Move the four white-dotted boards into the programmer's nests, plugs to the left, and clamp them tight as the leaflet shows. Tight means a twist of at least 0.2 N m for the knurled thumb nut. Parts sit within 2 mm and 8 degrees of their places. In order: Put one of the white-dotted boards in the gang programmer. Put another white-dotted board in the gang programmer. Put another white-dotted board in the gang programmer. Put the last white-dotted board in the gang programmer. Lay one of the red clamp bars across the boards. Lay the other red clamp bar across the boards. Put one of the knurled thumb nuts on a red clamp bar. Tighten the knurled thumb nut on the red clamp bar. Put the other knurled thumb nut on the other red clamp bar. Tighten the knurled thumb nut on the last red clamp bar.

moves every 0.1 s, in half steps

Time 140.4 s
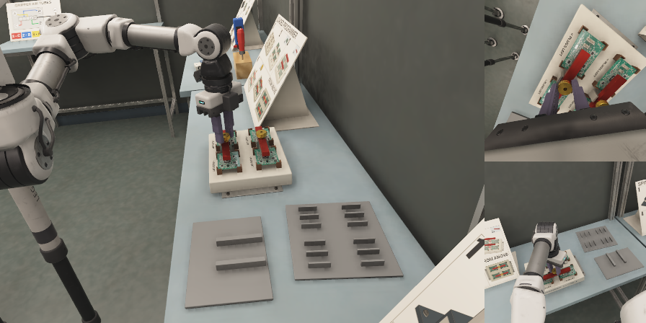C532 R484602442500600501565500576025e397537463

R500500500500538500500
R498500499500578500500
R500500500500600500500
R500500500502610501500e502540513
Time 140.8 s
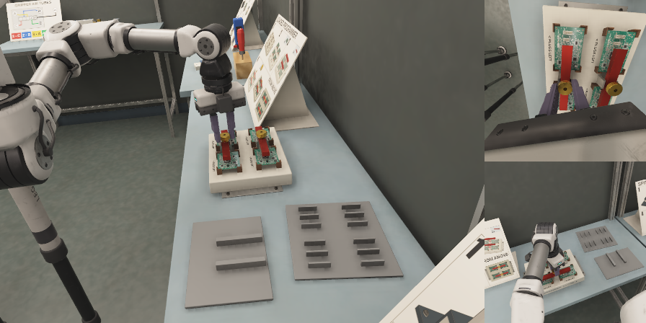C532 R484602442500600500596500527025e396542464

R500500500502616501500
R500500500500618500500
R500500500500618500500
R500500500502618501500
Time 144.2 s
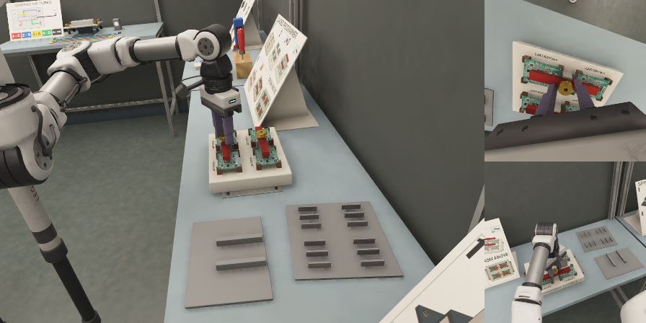C532 R484602441500600500435500576035e398553467

R500498500498382499500
R500500500498382499500
R500500500500382500500
R500500500498382499500
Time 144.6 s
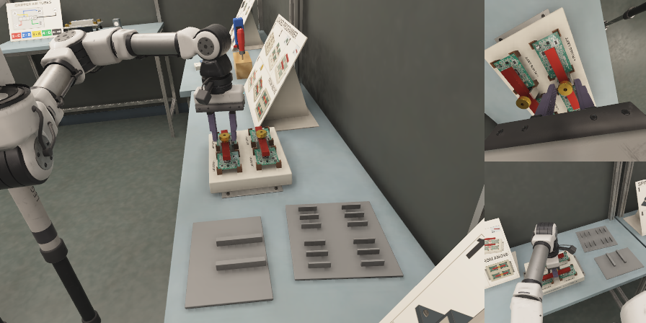C532 R484602441500600500400500497035e397546466

R500500500498382499500
R500500500498382499500
R500500500500382500500e498484495
R500500500500382500500e499492497
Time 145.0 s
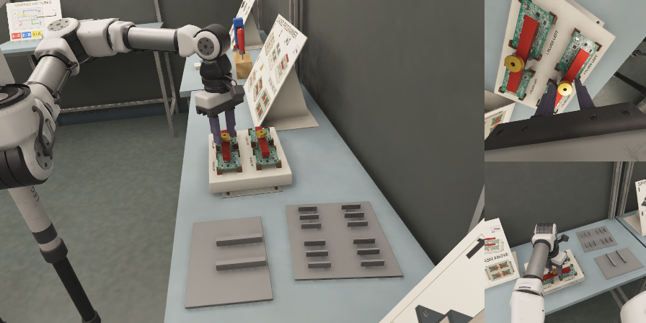C532 R484602442500600500440500420035e396540464

R500500500498384499500e500500500
R500500500498382499500e500500500
R500500500500382500500e500498500
R500500500500382500500e502504501
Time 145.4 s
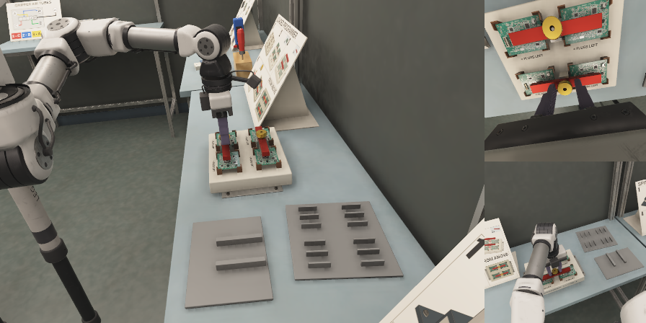C532 R484602442500600500525500403035e396540464

R500500500500382500500
R500500500500382500500e499506502
R500498500501382498500
R500500500498382499500e501508503
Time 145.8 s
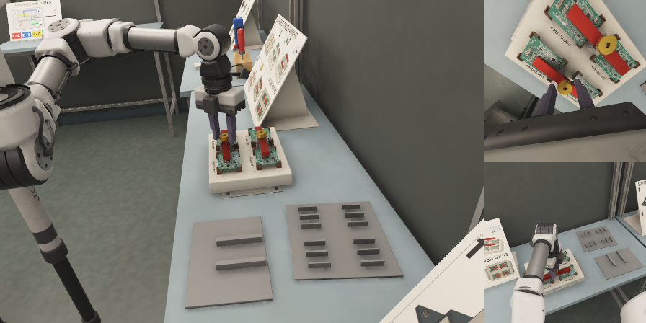C532 R484602442500600500591500458035e396539463

R500500500498382499500e501506503
R500502500500382500500e501492498
R500500500500386500500e502502501
R500500500500398500500
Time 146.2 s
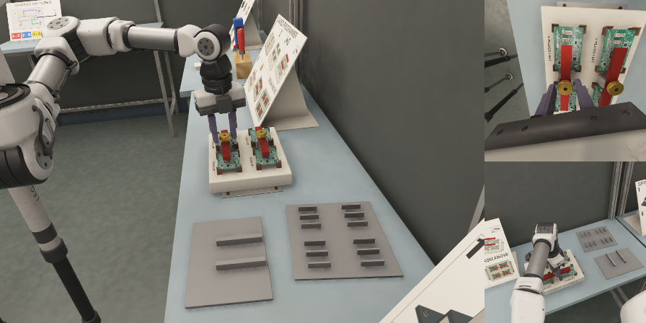C532 R484602441500600500590500544035e397540464

R500500500500416500480
R500500500500450500500
hold
hold
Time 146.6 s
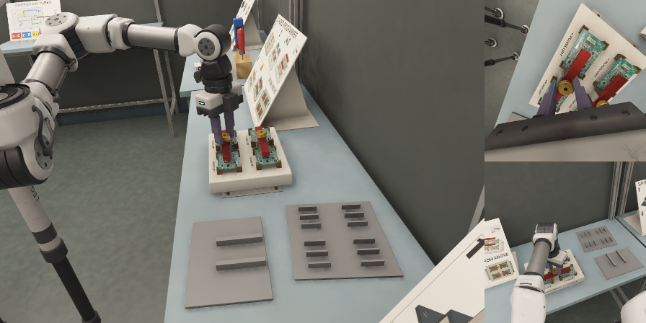C532 R484602442500600501565500576026e397537463

hold
hold
hold
hold
R498500499500538500500e499520506
